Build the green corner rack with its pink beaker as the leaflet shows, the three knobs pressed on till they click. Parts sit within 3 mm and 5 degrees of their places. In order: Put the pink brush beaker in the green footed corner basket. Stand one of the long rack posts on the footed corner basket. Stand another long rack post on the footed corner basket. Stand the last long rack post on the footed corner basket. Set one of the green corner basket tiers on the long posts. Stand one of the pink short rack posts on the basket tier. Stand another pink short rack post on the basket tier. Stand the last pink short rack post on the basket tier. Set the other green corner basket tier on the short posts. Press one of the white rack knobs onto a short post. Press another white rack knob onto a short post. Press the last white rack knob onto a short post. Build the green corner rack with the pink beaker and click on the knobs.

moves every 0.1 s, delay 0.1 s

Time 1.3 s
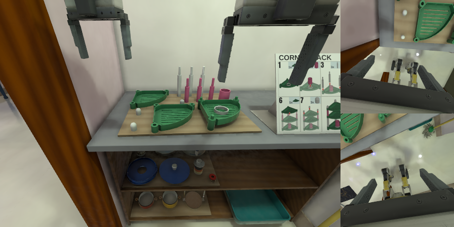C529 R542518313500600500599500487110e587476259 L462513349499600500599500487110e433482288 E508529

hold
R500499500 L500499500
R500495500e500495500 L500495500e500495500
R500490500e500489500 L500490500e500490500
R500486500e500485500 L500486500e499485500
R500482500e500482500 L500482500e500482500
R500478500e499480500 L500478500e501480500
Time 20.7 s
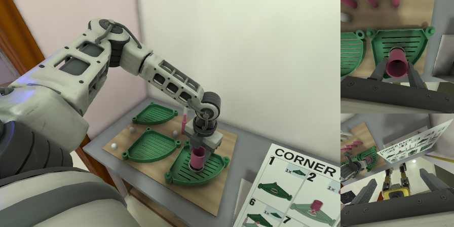C540 R580514281500600500576500436110e590473211 L529611327501600500572499430050e467521342 E540539

L500508500
L500508500
L500508500
L500508500
hold
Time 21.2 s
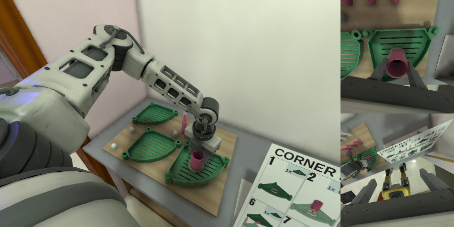C540 R580514281500600500576500436110e590473211 L529616327501600499572499430050e468524342 E540539

hold
hold
L500500500500500500522
hold
hold
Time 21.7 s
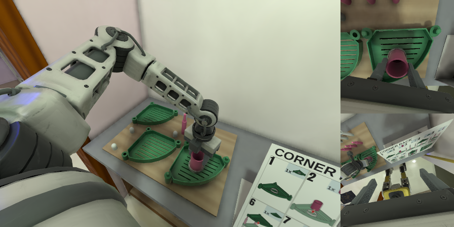C540 R580514281500600500576500436110e590473211 L529617327500600499572499430064e469524343 E540539

hold
L500493500500499500500
L501480501501497499500
L505469508501495499474
L511463519502492499500
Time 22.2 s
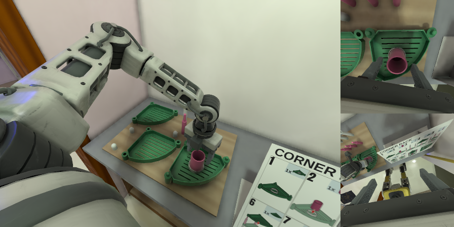C540 R580514281500600500576500436110e590473211 L529611327501600500574499432072e467523342 E540539

L517463530503489498500e499483497
L520468538503488498500e504486497
L520475544503489498500e508493498
L520481547503489498500e512496498
L520485549504488498500
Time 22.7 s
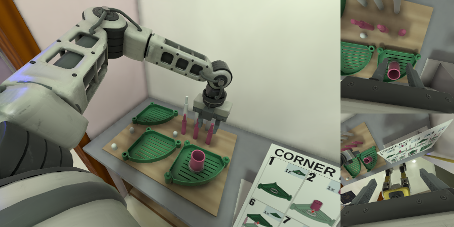C540 R580514281500600500576500436110e590473211 L539594347504600506586499449046e468516341 E540539

L519489551504488498500
L518494551504488499500
L517497552504488499500
L515499547504490499500
L511501539504492499500
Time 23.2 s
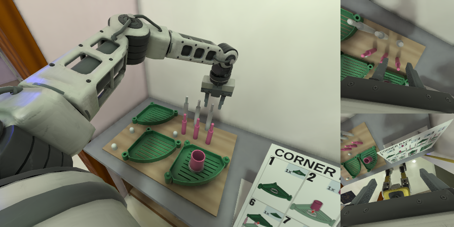C540 R580514281500600500576500436110e590473211 L549589375504599513595500469046e480519340 E540539

L508501525503494499500
L503501511
hold
hold
hold
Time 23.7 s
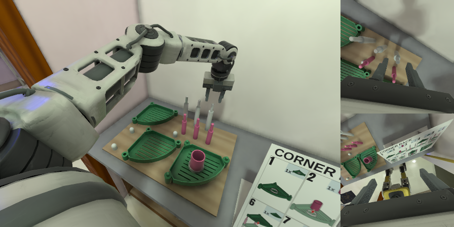C540 R580514281500600500576500436110e590473211 L552590383505599516597500476046e488523338 E540539

L502510500
L503520501
L502529501
L500532501
L500532500
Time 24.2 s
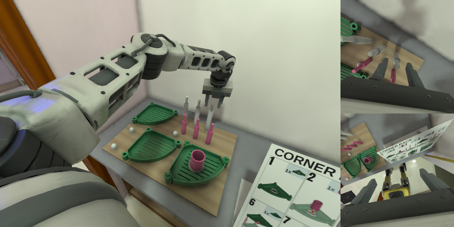C540 R580514281500600500576500436110e590473211 L552599384504599516597500476046e490527338 E540539

L500528500
L500521499
L500513500501500500500
L500505500
hold
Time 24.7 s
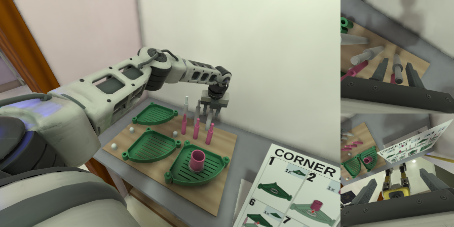C540 R580514281500600500576500436110e590473211 L553611384504598517597500476046e492535337 E540539

L500500500
L500500500500500500460
L500500500500500500460
L500500500500500500460
L500500500500500500490
L500500500500500500490
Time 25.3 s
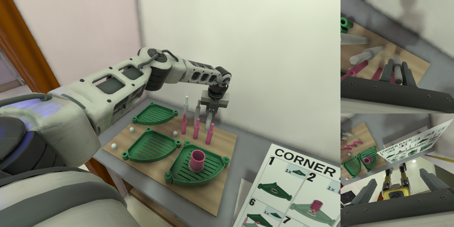C540 R580514281500600500576500436110e590473211 L552611384504598517597500476022e492535337 E540539

L500500500500500500490
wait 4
L500490500
L501480499500501500500
L507470494500505500500
L513465486500509500500e500477499
L519464476500511500500e502474497
L521468465500512500500
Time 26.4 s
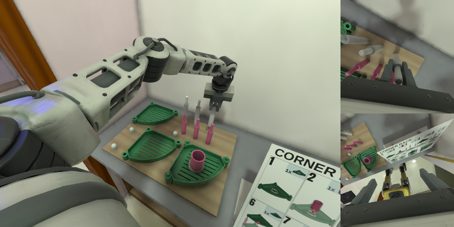C540 R580514281500600500576500436110e590473211 L555599381506598517595500469022e491527338 E540539

L519474457500512500500
L514480452499512500500
L507488449499513500500
L501496447500513500500
L496505446500513500500
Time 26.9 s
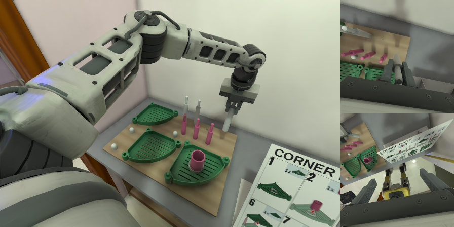C540 R580515281500600500576500436110e590473211 L564586357510598516585500447022e489516336 E540539

L493511449499512500500
L493515459499510500500e498495499
L494515471500508500500e501498499
L496509484
L499503495
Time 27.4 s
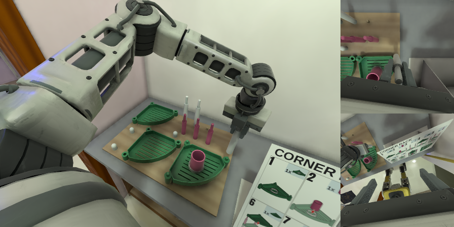C540 R580514281500600500576500436110e590473211 L561592333513598514572500431022e487513336 E540539

hold
hold
L498505499499501501500
L496510499
L497511500
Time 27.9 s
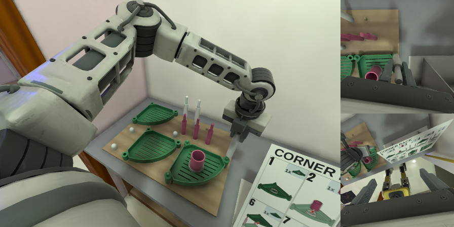C540 R580514281500600500576500436110e590473211 L560593332513598513572500430022e487514337 E540539

L499510500
L500511499
L500511500
L500506500
hold
